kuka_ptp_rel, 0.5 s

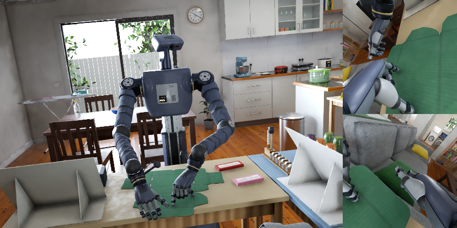R joints 48 7 -46 41 49 -34 0, 711 -55 11, 5 23 -97, 94 31 12, 0, tips 65 96 80, 24 81 105, 5 84 111, -13 78 106, -32 68 91. L joints 40 17 -48 68 52 -53 -22, 608 58 16, 0 0 -100, -63 77 0, 65, tips 15 8 124, 15 -101 125, 6 -44 74, -10 -40 66, -22 -39 60. Torso joints 750. Base. Camera 1758 112 659, -98 -6 -21, -4 99 -9

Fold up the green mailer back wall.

R: PTP_REL {A1 0.68, A2 -0.77, A3 0.13, A4 -2.09, A5 1.11, A6 0.45, A7 -1.50}
L: PTP_REL {A1 -0.24, A2 -1.16, A3 -0.12, A4 -3.62, A5 0.82, A6 2.08, A7 -2.43}
L: GRIP(65.0)
L: SET_thumb({thumb_x -0.1, thumb_y 0.0, thumb_z 1.0})
